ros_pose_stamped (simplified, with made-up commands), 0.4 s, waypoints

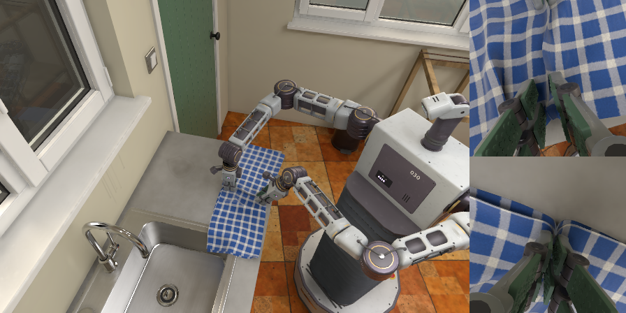R 546 -450 929, 0 0 -100, -69 -72 0, 4. L 462 -319 939, 32 -36 -87, -74 -68 1, 17. Camera 974 276 2090, -35 -56 -75, -85 52 1
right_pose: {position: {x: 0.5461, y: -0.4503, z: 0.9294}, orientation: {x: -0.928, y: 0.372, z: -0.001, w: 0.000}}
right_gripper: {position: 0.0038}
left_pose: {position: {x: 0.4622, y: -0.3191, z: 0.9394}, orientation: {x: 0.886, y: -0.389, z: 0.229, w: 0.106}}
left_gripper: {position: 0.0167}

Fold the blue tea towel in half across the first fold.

right_pose: {position: {x: 0.5457, y: -0.4505, z: 0.9254}, orientation: {x: -0.928, y: 0.372, z: 0.002, w: 0.001}}
right_gripper: {position: 0.0000}
left_pose: {position: {x: 0.4621, y: -0.3188, z: 0.9360}, orientation: {x: 0.886, y: -0.389, z: 0.228, w: 0.104}}
left_gripper: {position: 0.0056}
